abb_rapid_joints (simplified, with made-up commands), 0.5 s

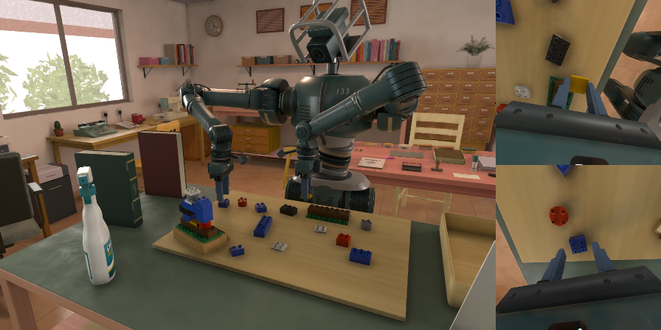R joints 106 63 -123 122 -94 70 -44, 370 -271 57, 0 0 -100, 98 20 0, 50. L joints 108 7 -116 121 -85 61 21, 282 -5 72, 0 0 -100, -100 -5 0, 31. Torso joints 490. Base. Camera 1236 281 474, -85 -44 -29, -46 89 -3
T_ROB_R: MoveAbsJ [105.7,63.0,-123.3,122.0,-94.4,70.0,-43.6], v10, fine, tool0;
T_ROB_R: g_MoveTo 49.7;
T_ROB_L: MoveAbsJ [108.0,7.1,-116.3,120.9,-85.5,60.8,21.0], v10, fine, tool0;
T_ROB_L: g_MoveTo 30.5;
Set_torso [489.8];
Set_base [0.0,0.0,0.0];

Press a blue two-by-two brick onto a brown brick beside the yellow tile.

T_ROB_R: MoveAbsJ [105.7,63.1,-123.3,122.0,-94.4,70.0,-43.7], v10, fine, tool0;
T_ROB_L: MoveAbsJ [109.8,22.4,-121.2,126.3,-87.8,61.4,8.9], v200, fine, tool0;
T_ROB_L: g_MoveTo 0.0;
